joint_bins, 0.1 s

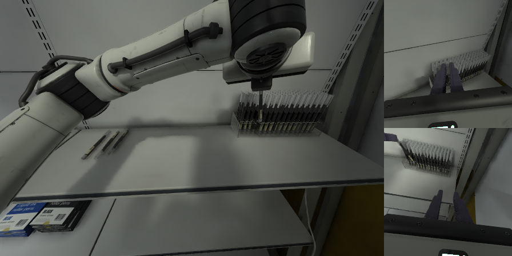R joints 112 83 -50 105 104 -101 11, 404 -405 1313, 70 23 -67, 31 -95 0, 30. L joints 109 10 -73 100 47 -86 85, 557 -82 1295, 88 -28 -38, -20 -95 23, 10. Torso joints 374. Base. Head 13 31. Camera 157 20 1367, 84 20 -51, 23 -97 0

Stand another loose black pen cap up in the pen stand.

128 128 128 128 128 128 128 59 127 128 128 129 127 128 128 0 128 128 128 128 128 128
